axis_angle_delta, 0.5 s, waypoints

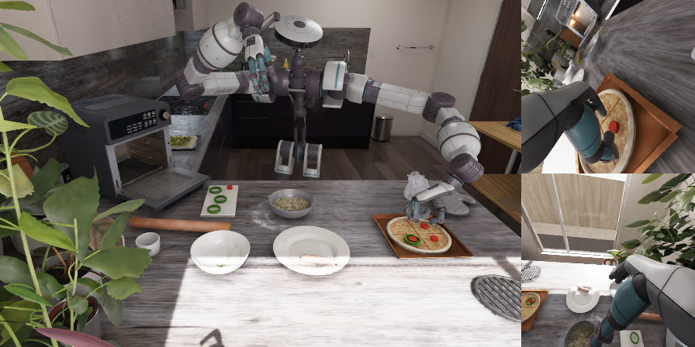R 697 19 532, -6 39 -92, 100 1 -6, 119, tips 21 -14 152, 30 130 154, 6 130 155. L 644 619 32, 32 6 -94, -15 99 1, 21, tips 24 -29 133, 25 -87 135, 9 -54 93. Base. Camera 1805 331 737, -86 -27 -43, -30 96 0

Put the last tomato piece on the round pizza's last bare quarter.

right position: -0.1 -0.1 0.0; thumb: 0.0 0.0 0.0; index: 0.0 0.0 0.0; middle: 0.0 0.0 0.0
left position: -0.9 -9.3 6.6; rotation: -0.03 0.04 -1.00 3.5; gripper: 2.1; thumb: 0.0 0.0 0.0; index: 0.0 0.0 -0.1; middle: 0.0 0.0 0.0
base: 0.0 0.0 0.0
